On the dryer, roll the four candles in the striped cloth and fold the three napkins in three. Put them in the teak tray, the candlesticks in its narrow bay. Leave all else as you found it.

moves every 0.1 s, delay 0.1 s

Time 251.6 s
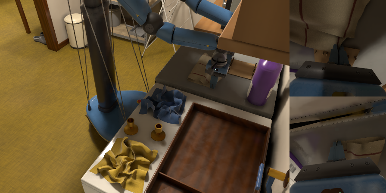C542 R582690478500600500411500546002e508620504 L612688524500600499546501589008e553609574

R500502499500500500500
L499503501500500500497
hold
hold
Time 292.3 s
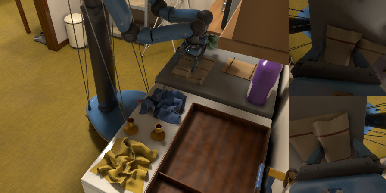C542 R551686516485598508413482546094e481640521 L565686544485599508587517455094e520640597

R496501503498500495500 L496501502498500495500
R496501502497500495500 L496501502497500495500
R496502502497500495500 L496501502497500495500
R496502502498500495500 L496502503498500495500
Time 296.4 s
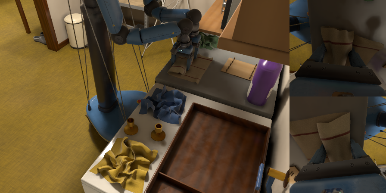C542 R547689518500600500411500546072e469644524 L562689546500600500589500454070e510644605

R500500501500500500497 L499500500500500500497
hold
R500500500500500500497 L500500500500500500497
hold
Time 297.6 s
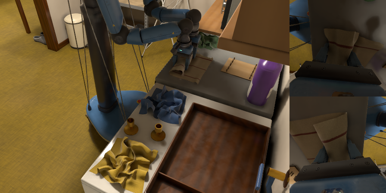C542 R547689518500600500411500546055e469644524 L562689546500600500589500454053e510644605

R500499500500500500497 L500500500500500500497
hold
R500500500500500500497 L500500500500500500497
hold
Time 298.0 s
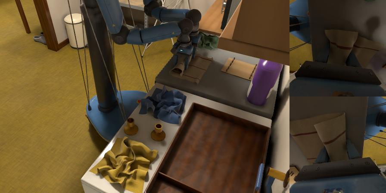C542 R547689518500600500411500546049e469644524 L562689546500600500589500454047e510644605

R500500500500500500497 L500500500500500500497
hold
hold
hold
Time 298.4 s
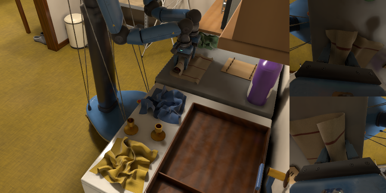C542 R547689518500600500411500546046e469644524 L562689546500600500589500454044e510644605

hold
hold
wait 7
R500500500500500500497 L500500500500500500497
hold
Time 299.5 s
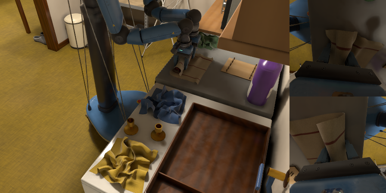C542 R547689518500600500411500546046e469644524 L562689546500600500589500454044e510644605

hold
hold
R500500500500500500497
L500500500500500500497
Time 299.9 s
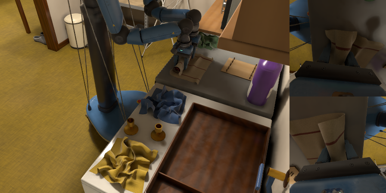C542 R547689518500600500411500546044e469644524 L562689546500600500589500454043e510644605

R500500500500500500497
L500500500500500500497
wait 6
R500501500
Re498497500 Le499497501
Re497493500 Le498492502
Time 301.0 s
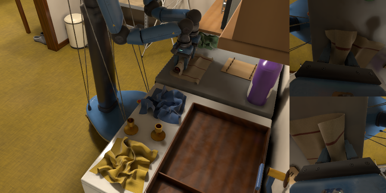C542 R547689518500600500411500547043e469644524 L562689546500600500589500454042e510644605

Re497489500 L500501500e498489502
Re497487500 Le498486502
Re497484500 Le498484502
Re497482500 Le498482502
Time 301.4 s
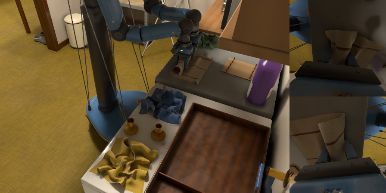C542 R547689518500600500411499547043e469639524 L562689546500600500589500454042e510639606

Re497481500 Le498481502
Re498480500 Le499480501
Re498481500 Le499480501
Re499482500 Le500481500
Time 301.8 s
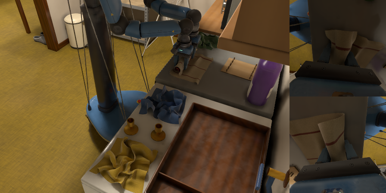C542 R547689518500600500411499546043e468631524 L562689546500600500589500454042e510631606

Re499483500 Le500483500
Re499486500 L500500500e500485500
R500500500e499489500 Le500489500
Re499492500 L501499500e500492500
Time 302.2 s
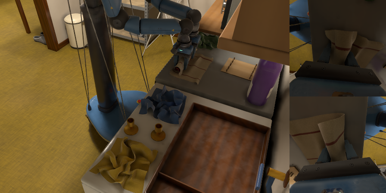C542 R547689518500600500411499546043e468623524 L562689546500600500589500454042e510623606

Le500495500
hold
hold
hold
hold
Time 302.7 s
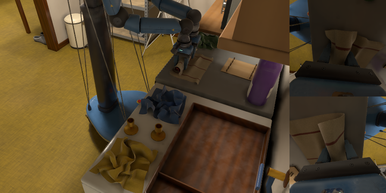C542 R547689518500600500411500547043e469621524 L562689546500600500589500454042e510621606

R499499500501500502500 L500499500501500502500
R498498500502500504500 L499498500502500504500
R498498501503500507500 L499497500503499506500
R498496501504500509500 L499496501504499509500
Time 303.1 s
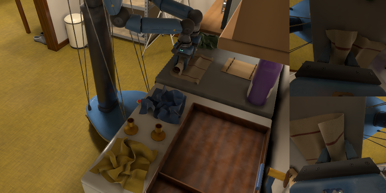C542 R547689518495600503412495547043e470621524 L561689546495600502588505454042e511621605

R498496501506500510500 L498496501505500510500
R497496501506500511500 L498495501506500511500
R497495502505499511500 L497495502506499511500
R497495502505499511500 L497496502505499511500
